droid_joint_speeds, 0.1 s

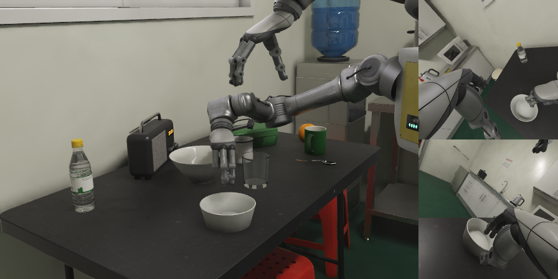R joints 31 59 -24 116 90 -54 -22, 613 -217 85, 15 31 -94, 41 85 34, 44, tips 14 21 134, 26 80 135, 6 81 135, -11 43 72. L joints 116 33 -71 81 -98 91 -107, 588 -91 374, 0 0 -100, -100 0 0, 104, tips 9 10 133, 25 -112 135, 6 -113 135, -11 -113 131. Torso joints 573. Camera 1086 795 509, -37 -89 -27, -92 39 -3

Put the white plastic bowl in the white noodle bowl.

[-0.03, -0.05, -0.05, -0.04, -0.06, 0.04, -0.04, 0.66, 0.000, 0.020, 0.000, 0.000, -0.020, 0.000, 0.000, -0.020, 0.000, 0.000, 0.000, 0.000, 0.00, 0.00, 0.00, 0.00, 0.00, 0.00, 0.00, 0.00, 0.000, 0.000, 0.000, 0.000, 0.000, 0.000, 0.000, 0.000, 0.000, 0.000, 0.000, 0.000, 0.000]
